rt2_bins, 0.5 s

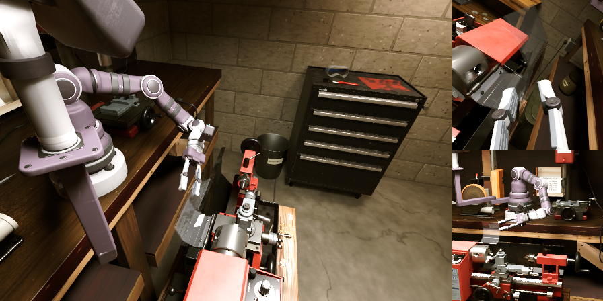R 187 -201 1071, -53 -80 -29, -72 25 64, 24. Camera 26 -574 1465, 47 67 -58, 84 -54 5

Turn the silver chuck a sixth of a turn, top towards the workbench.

0 170 76 118 168 94 150 254
